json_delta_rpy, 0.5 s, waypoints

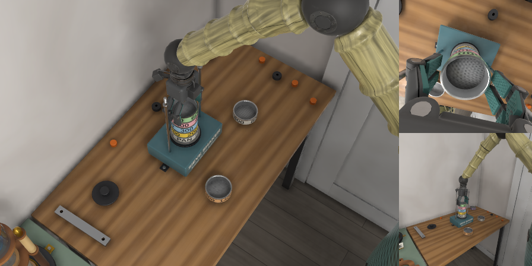R 750 -360 204, 0 -1 -100, -29 -96 1, 89. Camera 444 425 1458, 16 -49 -86, -95 -32 0

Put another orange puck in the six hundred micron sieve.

{"arm": {"position": {"x": -34.4, "y": 8.9, "z": 27.0}, "rotation": {"roll": 0.0, "pitch": -0.1, "yaw": -0.5}, "grip": 0.72}}
